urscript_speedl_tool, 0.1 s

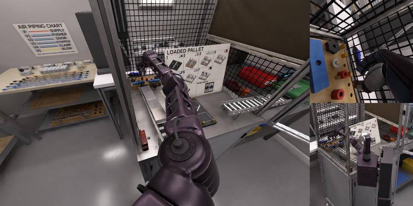R -90 363 714, 13 93 34, -76 -13 63, 20, tips 12 23 104, 20 56 105, 5 55 105, -9 33 56, -18 33 50. Base. Head -60 43. Camera 450, 0 68 73, 100 0 0

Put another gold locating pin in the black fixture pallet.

speedl(in_tool([-0.014, 0.016, 0.030, -0.08, -0.20, -0.29]), a=5)
rq_move(193)
set_thumb([0.000, 0.000, 0.000])
set_index([0.000, 0.000, 0.000])
set_middle([0.000, 0.000, 0.000])
set_ring([0.000, 0.000, 0.000])
set_little([0.000, 0.000, 0.000])
set_base([0.000, 0.000, 0.00])
set_head([0.00, 0.00])
